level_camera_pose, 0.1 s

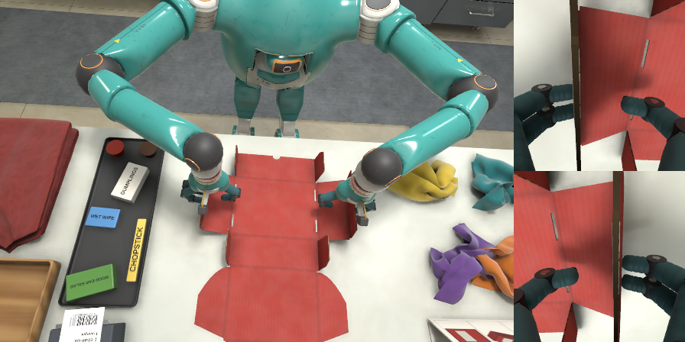R -63 701 257, 1 100 -2, -100 1 5, 42, tips 0 -30 129, 12 30 130, -12 30 131. L 268 702 242, 0 100 0, -100 0 5, 44, tips 0 31 130, 12 -30 131, -12 -30 131. Base. Camera 742, 6 90 43, 100 -7 0
R484675314501600498400501505042t500500500i500500500m500500500 L567675311500600500400500505044t500500500i500500500m500500500 B500500500

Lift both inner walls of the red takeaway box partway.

R489670314501600498400501505041i500499499m500499500 L563671311500600500400500505042i500502499m500502499
